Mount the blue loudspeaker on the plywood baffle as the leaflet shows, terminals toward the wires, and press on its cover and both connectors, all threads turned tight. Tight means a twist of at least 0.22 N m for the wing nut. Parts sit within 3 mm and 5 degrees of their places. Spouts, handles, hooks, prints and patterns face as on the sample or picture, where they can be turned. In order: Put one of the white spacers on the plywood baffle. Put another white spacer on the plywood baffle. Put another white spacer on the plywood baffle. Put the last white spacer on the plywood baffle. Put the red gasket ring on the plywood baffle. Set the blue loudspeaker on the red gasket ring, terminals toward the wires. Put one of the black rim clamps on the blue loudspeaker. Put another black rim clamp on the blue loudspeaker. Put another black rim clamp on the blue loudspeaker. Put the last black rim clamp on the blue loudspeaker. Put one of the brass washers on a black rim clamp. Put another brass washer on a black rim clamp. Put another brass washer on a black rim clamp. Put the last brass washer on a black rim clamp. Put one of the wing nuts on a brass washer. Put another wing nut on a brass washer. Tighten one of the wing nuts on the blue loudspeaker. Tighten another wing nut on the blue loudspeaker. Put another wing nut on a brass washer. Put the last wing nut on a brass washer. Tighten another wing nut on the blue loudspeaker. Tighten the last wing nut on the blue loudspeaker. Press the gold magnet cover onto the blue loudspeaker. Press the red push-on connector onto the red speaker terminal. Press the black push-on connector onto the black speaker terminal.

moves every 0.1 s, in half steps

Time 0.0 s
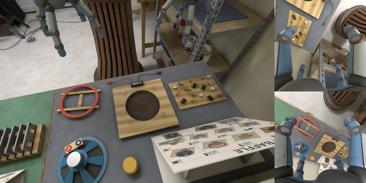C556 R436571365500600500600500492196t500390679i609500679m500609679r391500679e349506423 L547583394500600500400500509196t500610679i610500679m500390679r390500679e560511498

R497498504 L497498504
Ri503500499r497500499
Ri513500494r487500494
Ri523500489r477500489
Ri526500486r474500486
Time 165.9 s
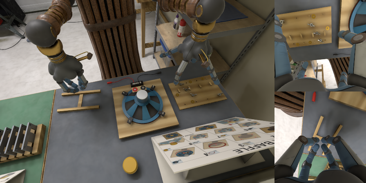C556 R422629345500600500472500404017t500482679i518500679m500518678r482500679e400569446 L557624364499600500437500422154t500589679i646500658m500416679r356500659e521572461

L571502521499508498500t500492500m500512500
L567504520499508498500t500492500m500512500
L564506522500506500500t500492500m500512500
L561506520500506500500t500493500m500512500
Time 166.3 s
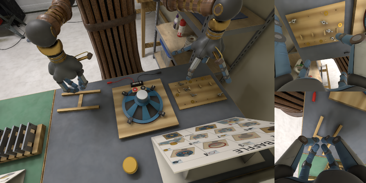C556 R422629345500600500472500404017t500482679i518500679m500518678r482500679e400569446 L572625369499600500433499426129t500579679i646500658m500431679r356500659e523572459

L554508516501506498500t500492500m500512500
L546508514501506498500t500492500m500512500
L538508512t500491500m500512500
L534506512501504498500t500489500m500512500
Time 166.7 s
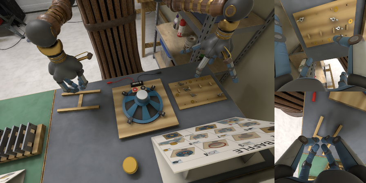C556 R422629345500600500472500404017t500482679i518500679m500518678r482500679e400569446 L582627371499600500430500429104t500568679i646500658m500445679r356500659e525571457

L528506511501504498500t500488500m500512500
L519508508t500488500m500512500
L511506505t500488500m500513500
L507504504500502500500t500487500m500513500
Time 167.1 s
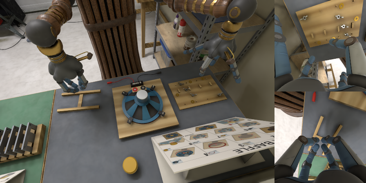C556 R422629345500600500472500404017t500482679i518500679m500518678r482500679e400569446 L586629373500600500428500430074t500553679i646500658m500459679r356500659e525571456

L505504504t500487500m500513500
L503504503t500487500m500513500
L504504501t500487500m500513500
L504502501t500487499m500514499
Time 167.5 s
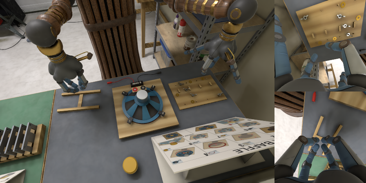C556 R422629345500600500472500404017t500482679i518500679m500518678r482500679e400569446 L587630373500600500428500431042t500536679i646500658m500475680r356500659e526571456

Lt500487499m500509499
Lt500487500m500507499
Lt500489500m500504500
Lt500494500m500501500
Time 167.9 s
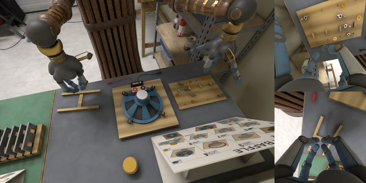C556 R422629345500600500472500404017t500482679i518500679m500518678r482500679e400569446 L588630373500600500428500431018t500521679i646500658m500483679r356500659e526571456

Lt500491495i498500502m500517492r500501500
Lt500498500i500500499m500501500r498500498
Lt500495497i499500500m500508495r499500499
Lt500486492i497500502m500518487r502500501
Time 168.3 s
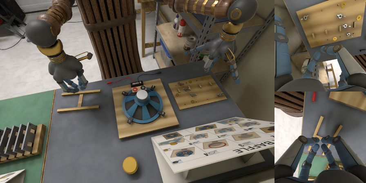C556 R422629345500600500472500404017t500482679i518500679m500518678r482500679e400569446 L587630373500600500428500431004t500515676i641500662m500491675r357500660e526571456

Lt500500502i504500497m500495503r497500497
Lt500498499i504500496m500503498r498500498
Lt500507504i501500499m500489506r500500499
L499510502t500503502i505500496r495500496
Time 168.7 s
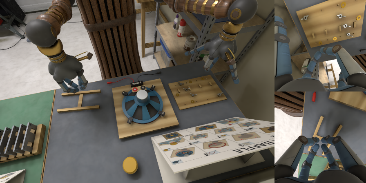C556 R422629345500600500472500404017t500482679i518500679m500518678r482500679e400569446 L588631373500600500428500431005t500515677i638500664m500490676r362500664e526571456

L499526502t500503503i505500496r492500493
L498542501i505500496
L498554501i505500496r495500496
L498552501
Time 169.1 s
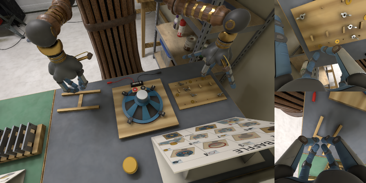C556 R422629345500600500472500404017t500482679i518500679m500518678r482500679e400569446 L587641373499600501428500431012t500516679i644500660m500485679r354500657e526571456

L499542502
L499534502
L499528502
L499518502
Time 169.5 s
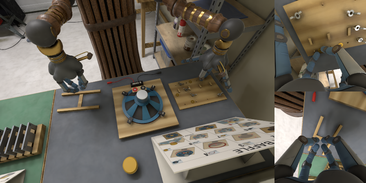C556 R422629345500600500472500404017t500482679i518500679m500518678r482500679e400569446 L587648373500600500428500431011t500515678i644500660m500485678r354500657e526571456

hold
L499504502
Lt500496500m500504500
hold
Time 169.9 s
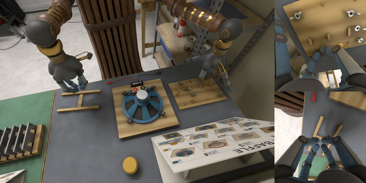C556 R422629345500600500472500404017t500482679i518500679m500518678r482500679e400569446 L587648373500600500428500431007t500513678i644500660m500486678r354500657e526571456

Lt500496500m500504500
Lt500496500m500504500
Lt500496501m500504501
Lt500496501m500504501
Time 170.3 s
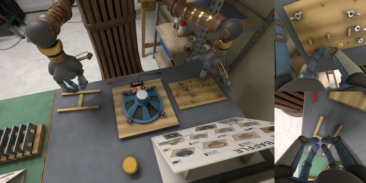C556 R422629345500600500472500404017t500482679i518500679m500518678r482500679e400569446 L588648372500600500428500431000t500508679i644500660m500491679r354500657e526571456

Lt500499500m500501500
Lt500495497i500500499m500507496r503500503
Lt500493496i496500503m500510495r507500506
Li493500505r507500506
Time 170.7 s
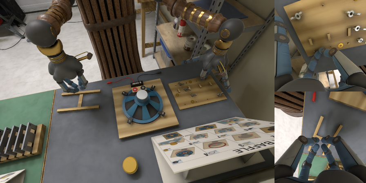C556 R422629345500600500472500404017t500482679i518500679m500518678r482500679e400569446 L588648372500600500428500431000t500508679i638500664m500492679r358500661e526571456

Li495500504r508500506
Li498500502r508500506
Lr508500506
Li500500499r508500505
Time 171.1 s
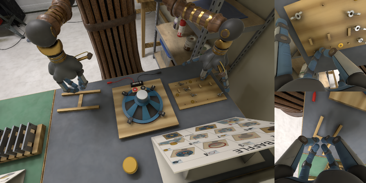C556 R422629345500600500472500404017t500482679i518500679m500518678r482500679e400569446 L588648373500600500428500431000t500508679i633500668m500492679r367500668e526571456

Li499500500r507500505
L497500503i497500502r506500503
L497490503i493500504r505500503
L499480502m500509495r503500501
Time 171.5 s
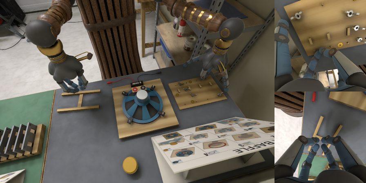C556 R422629344500600500472500404017t500482679i518500679m500518678r482500679e400569446 L587647373500600500428500431000t500508679i628500671m500492680r375500673e526571456

L499474502r504500502
L498476501i495500502
L498480501i496500502r503500501
L499486502r502500501
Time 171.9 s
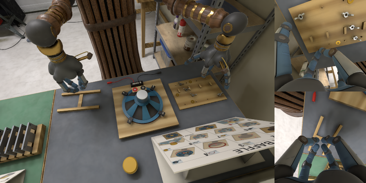C556 R422629345500600500472500404017t500482679i518500679m500518678r482500679e400569446 L587642373500600500428500431000t500508679i622500674m500492680r379500674e526571456

L499492502
hold
L499496502
hold
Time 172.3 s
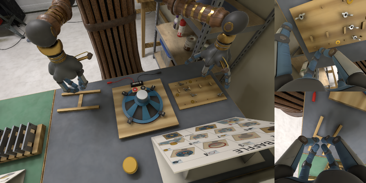C556 R422629345500600500472500404017t500482679i518500679m500518678r482500679e400569446 L587641373500600500428500431000t500508679i621500674m500492680r379500675e526571456

hold
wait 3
L499486502
L499472502
L499464502
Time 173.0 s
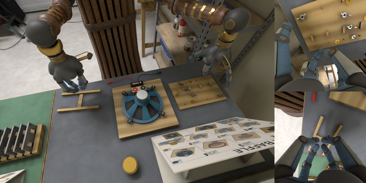C556 R422629345500600500472500404017t500482679i518500679m500518678r482500679e400569446 L587638373500600500428500431000t500508679i621500674m500492680r379500675e526571456

L499464502
L498464499
L498464499
L499464502
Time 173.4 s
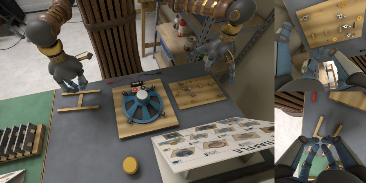C556 R422629345500600500472500404017t500482679i518500679m500518678r482500679e400569446 L587631373500600500428500431000t500508679i621500674m500492680r379500675e526571456

L499464502
L499464502
L499464502
L499466502
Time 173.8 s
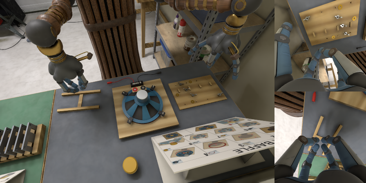C556 R422629345500600500472500404017t500482679i518500679m500518678r482500679e400569446 L587623373500600500428500431000t500508679i621500674m500492680r379500675e526571455

L500464500
L498464501
L494466500
L484468497498502499500
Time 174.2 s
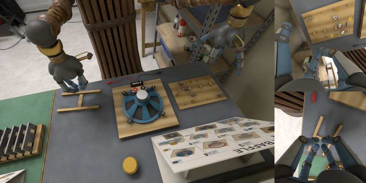C556 R422629345500600500472500404017t500482679i518500679m500518678r482500679e400569446 L587615373500600500428500431000t500508679i621500674m500492680r379500675e526571453

L473470492
L450476487497504497500
L425480477495506496500
L403482468494506498500
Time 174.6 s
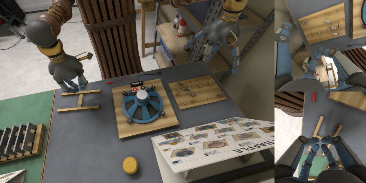C556 R422629345500600500472500404017t500482679i518500679m500518678r482500679e400569446 L576609369502600497426499433000t500508679i621500674m500492680r379500675e524571456

L388482462494508498500
L383484458496508501500
L382486454496508501500
L387490447498508501500
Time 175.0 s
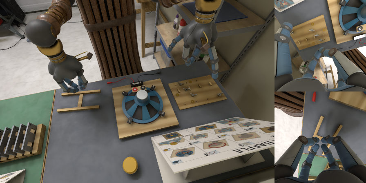C556 R422629345500600500472500404017t500482679i518500679m500518678r482500679e400569446 L551606359503600493422498438000t500508679i621500674m500492680r379500675e521571458

L390492442499510504500
L393496434501510504500
L396500429503508503500e479488433
L402504424506508502500
